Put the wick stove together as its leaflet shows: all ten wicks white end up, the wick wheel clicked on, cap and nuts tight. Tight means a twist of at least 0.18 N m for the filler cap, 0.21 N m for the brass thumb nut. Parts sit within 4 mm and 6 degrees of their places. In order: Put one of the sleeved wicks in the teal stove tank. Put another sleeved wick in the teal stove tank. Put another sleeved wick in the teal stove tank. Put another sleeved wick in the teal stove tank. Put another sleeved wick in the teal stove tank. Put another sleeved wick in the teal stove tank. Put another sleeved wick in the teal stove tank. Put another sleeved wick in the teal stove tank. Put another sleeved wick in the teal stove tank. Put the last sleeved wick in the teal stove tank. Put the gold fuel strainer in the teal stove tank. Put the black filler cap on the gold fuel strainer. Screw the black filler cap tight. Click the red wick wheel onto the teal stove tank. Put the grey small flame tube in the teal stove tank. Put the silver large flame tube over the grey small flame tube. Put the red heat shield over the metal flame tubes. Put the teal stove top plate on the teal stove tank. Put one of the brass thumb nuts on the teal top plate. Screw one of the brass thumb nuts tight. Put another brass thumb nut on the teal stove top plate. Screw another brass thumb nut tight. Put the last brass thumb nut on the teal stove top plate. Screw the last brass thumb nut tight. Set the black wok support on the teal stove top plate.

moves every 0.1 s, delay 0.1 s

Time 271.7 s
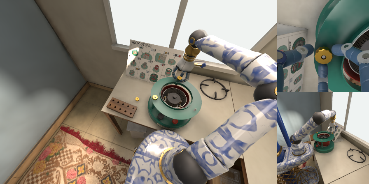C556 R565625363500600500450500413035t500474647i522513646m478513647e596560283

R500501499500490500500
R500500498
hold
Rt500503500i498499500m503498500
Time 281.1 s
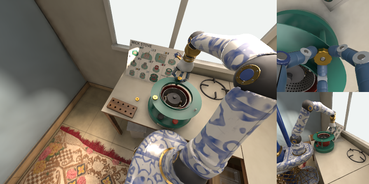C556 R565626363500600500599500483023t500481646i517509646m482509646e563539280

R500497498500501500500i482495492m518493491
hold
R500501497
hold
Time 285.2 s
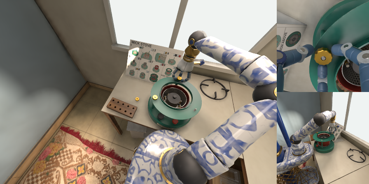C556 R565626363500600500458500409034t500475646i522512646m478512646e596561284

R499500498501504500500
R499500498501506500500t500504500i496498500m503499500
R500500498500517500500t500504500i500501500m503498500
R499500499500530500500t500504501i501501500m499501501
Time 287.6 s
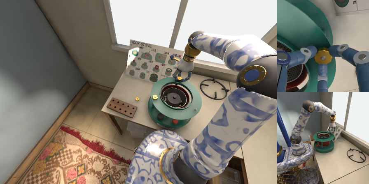C556 R565626363500600499599501512023t500480646i517509646m483509646e564540280

R500497499501531499500
hold
hold
hold
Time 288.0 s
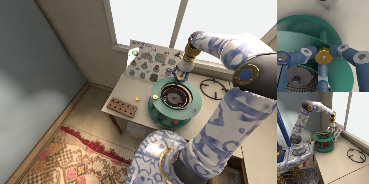C556 R564626363500600500597500474023t500481646i518510646m483510646e562539280

R500501497500500500500
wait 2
R500500498
R500499498500499500500t500507496i490494495m508497496
R501497499500497500500t500501499i498499499m501499499
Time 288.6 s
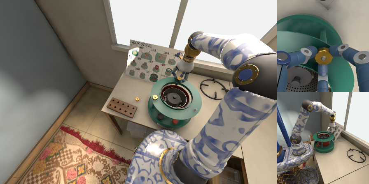C556 R564627363500600499597500474023t500481646i518510647m483510646e562539280

R501496499500490500500t500499500i501500500m499500500
R500495499501478500500t500499500i502501500m499501500
R500494499500465500500t500499500i502501500m499502500
R500495498500454500500t500498500i503501500
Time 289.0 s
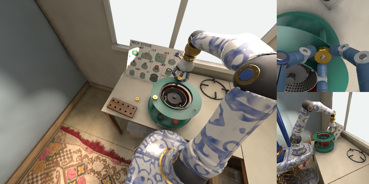C556 R565625363500600500600500498027t500479646i519510647m480510646e563539280

R500497498500447501500t500497500i503502500m499502500
R500499498499446501500t500497500e522517518
R500500498499446500500m498501500
R500500498500445500500
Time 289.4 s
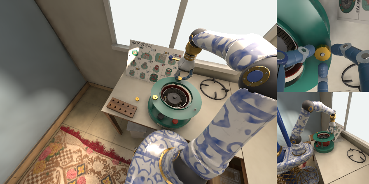C556 R565624364500600499570500571032t500476646i522512647m480512646e568541279

R499500498500445500500t500499500e521518517
R499500498499446500500
R500500498499446501500
R499500498500446501500
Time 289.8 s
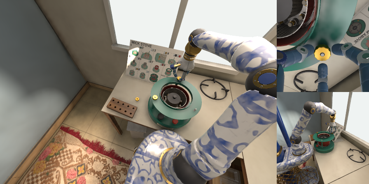C556 R565624363500600499494501600034t500475647i522512647m478512646e574543279

R499500498500445500500e522522518
R500500498500446500500
R500500498500446500500
R499500497500445500500
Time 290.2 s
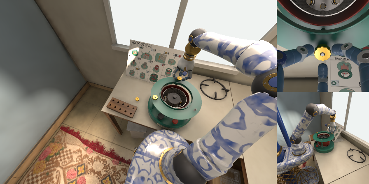C556 R565624364500600500421500561034t500474647i522512647m478512646e581547280

R500500497499446500500e521526520
R500500498499446500500
R500501499500446501500
R499502498500446501500
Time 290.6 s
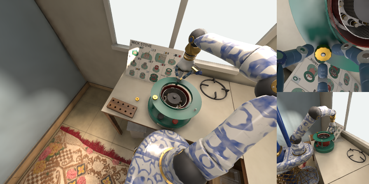C556 R564624363500600500402500482034t500474647i522512647m478512646e589553281

R499503498500446500500e516528521
R500505498500446500500
R500506498500454500500
R499503498500476500500
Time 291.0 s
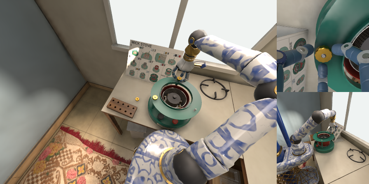C556 R565626363500600500447500415034t500474647i522512647m478512646e595559283

hold
hold
R500500498500502500500t500502500i498499500m501500500
R500500498500504500500t500505500i495498500m503498500
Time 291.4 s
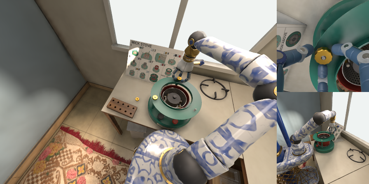C556 R564626363500600500458500409034t500474647i522512647m478512646e595560284

R500499498501504500500
R500499498501505500500t500505500i495498500m503498501
R500500498501517500500t500505500i500500499m504498500
R499500499501531500500t500505500m504498500e493505514
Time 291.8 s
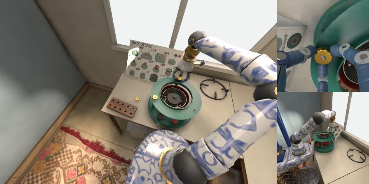C556 R565626363500600500449500414027t500480647i519511647m481511647e594558283

R499499498501543500500t500502499i494497498m505497498
R500500498500551500500t500507496i486493494m509493495
R500499498501553501500t500512493i480490491m514490491
R500499498501554500500m515490491e488500512
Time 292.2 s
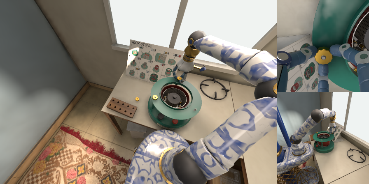C556 R565626363500600500406500466024t500481647i518510646m483511646e588553281

R500498498501555500500m514490492
R500498498501555500500
R500498498501554500500i483491491
R500498498501554500500e491503515
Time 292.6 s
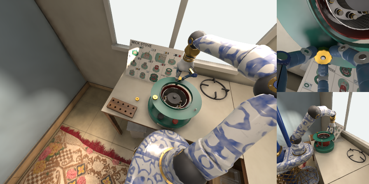C556 R565626363500600499412501548023t500481646i517510646m483510646e581547280

R500498498501554500500
R499498498501554500500
R499498498501554500500
R500498498501554500500t500513494i484491492e493507516
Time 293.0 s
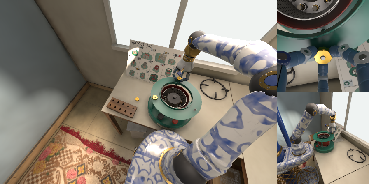C556 R565626363500600499477501597023t500480646i517510646m483510646e574543280

R500498498501554500500
R499497498501553499500
R499497498501554499500
R499498498501555500500e497508517
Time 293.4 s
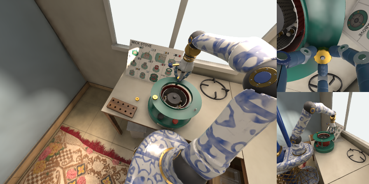C556 R565626363500600499557501582023t500480646i517510646m483510646e568541280

R499497498501554500500
R500497498501554500500i486490492
R499498498501554500500
R499497499501550500500
